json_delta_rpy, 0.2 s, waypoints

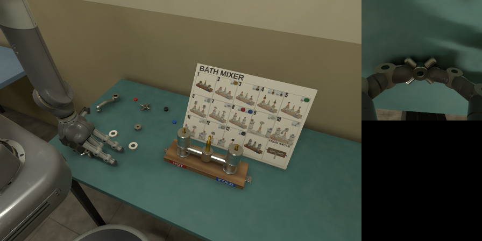R 320 176 7, 2 -8 -100, 29 -95 8, 20, tips 0 -25 158, 30 124 158, 0 18 160, -30 124 157. Camera 72 -367 661, 62 34 -70, 49 -87 1

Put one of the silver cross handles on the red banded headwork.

{"arm": {"position": {"x": 0.1, "y": 0.1, "z": 0.1}, "grip": 0.03, "thumb": {"thumb_x": 0.0, "thumb_y": 6.8, "thumb_z": -3.8}, "index": {"index_x": 0.0, "index_y": -7.8, "index_z": 6.2}, "middle": {"middle_x": 0.0, "middle_y": -10.5, "middle_z": -5.4}, "ring": {"ring_x": 0.0, "ring_y": -8.3, "ring_z": 6.8}}}
